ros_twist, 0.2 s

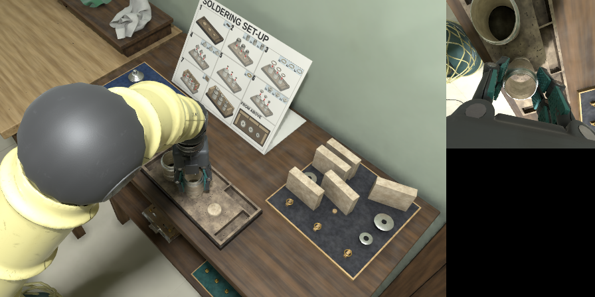R 623 -282 88, 0 0 -100, 67 -74 0, 50. Camera 199 -687 977, 49 36 -79, 60 -80 0

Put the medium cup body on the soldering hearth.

twist: {linear: {x: 0.009, y: 0.005, z: -0.031}, angular: {x: 0.00, y: 0.00, z: 0.00}}
gripper: {position: 0.046}
